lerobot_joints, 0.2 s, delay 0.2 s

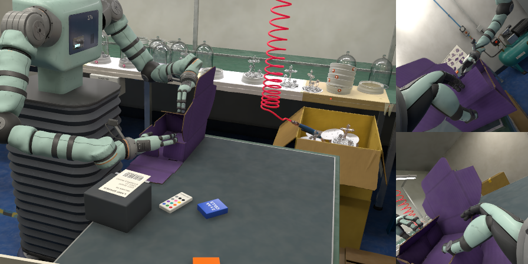R joints 7 38 -16 92 141 -41 -7, 457 -186 899, 3 99 -16, 99 -1 12, 67, tips 18 1 105, 17 80 105, 6 81 105. L joints 31 21 -24 100 91 -76 -19, 453 9 917, 9 -39 -92, -21 89 -40, 53, tips 12 -6 105, 18 -71 105, 4 -72 105. Torso joints 281. Base. Camera 899 -1275 1416, -26 88 -39, 95 30 4
{"right_j1.pos": 7.1, "right_j2.pos": 38.4, "right_j3.pos": -15.6, "right_j4.pos": 92.2, "right_j5.pos": 141.4, "right_j6.pos": -41.2, "right_j7.pos": -6.8, "right_grip.pos": 83, "right_thumb_x.pos": 17.7, "right_thumb_y.pos": 0.8, "right_thumb_z.pos": 104.8, "right_index_x.pos": 17.4, "right_index_y.pos": 80.1, "right_index_z.pos": 105.4, "right_middle_x.pos": 6.0, "right_middle_y.pos": 80.8, "right_middle_z.pos": 104.9, "left_j1.pos": 30.9, "left_j2.pos": 21.0, "left_j3.pos": -23.6, "left_j4.pos": 100.0, "left_j5.pos": 91.4, "left_j6.pos": -76.2, "left_j7.pos": -19.3, "left_grip.pos": 65, "left_thumb_x.pos": 12.4, "left_thumb_y.pos": -6.3, "left_thumb_z.pos": 104.5, "left_index_x.pos": 18.0, "left_index_y.pos": -70.9, "left_index_z.pos": 105.3, "left_middle_x.pos": 3.5, "left_middle_y.pos": -72.3, "left_middle_z.pos": 104.9, "t1.pos": 280.5, "forward.pos": 0.0, "left.pos": 0.0, "turn_left.pos": 0.0}

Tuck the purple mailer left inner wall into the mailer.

{"right_j1.pos": 7.2, "right_j2.pos": 38.0, "right_j3.pos": -15.7, "right_j4.pos": 91.4, "right_j5.pos": 141.7, "right_j6.pos": -41.8, "right_j7.pos": -7.0, "right_grip.pos": 84, "right_thumb_x.pos": 12.9, "right_thumb_y.pos": -0.1, "right_thumb_z.pos": 104.5, "right_index_x.pos": 17.4, "right_index_y.pos": 80.2, "right_index_z.pos": 105.4, "right_middle_x.pos": 3.4, "right_middle_y.pos": 79.6, "right_middle_z.pos": 105.0, "left_j1.pos": 34.0, "left_j2.pos": 19.7, "left_j3.pos": -27.5, "left_j4.pos": 94.8, "left_j5.pos": 89.4, "left_j6.pos": -77.9, "left_j7.pos": -19.6, "left_grip.pos": 57, "left_thumb_x.pos": 13.4, "left_thumb_y.pos": -14.3, "left_thumb_z.pos": 104.5, "left_index_x.pos": 17.9, "left_index_y.pos": -67.0, "left_index_z.pos": 105.3, "left_middle_x.pos": 3.7, "left_middle_y.pos": -69.9, "left_middle_z.pos": 104.6, "t1.pos": 280.2, "forward.pos": 0.1, "left.pos": -0.2, "turn_left.pos": 0.0}
